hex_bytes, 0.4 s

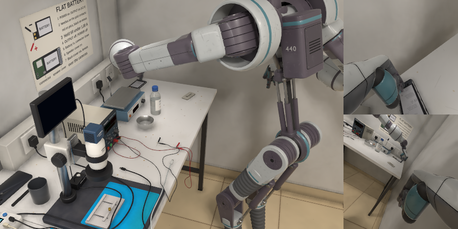R 529 796 1562, -24 97 9, -91 -26 33, 0, tips 29 54 100, 26 60 154, 8 54 93. L -190 846 1760, 0 100 1, -40 1 -92, 0, tips 30 -54 100, 26 -59 154, 8 -55 93. Base. Camera 872, 0 53 85, 100 0 0

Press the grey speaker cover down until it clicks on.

800800800800800800FFF8008008008008008008008008007FE8077E5800800800FFF8008008007F480C7F8800800800800800800
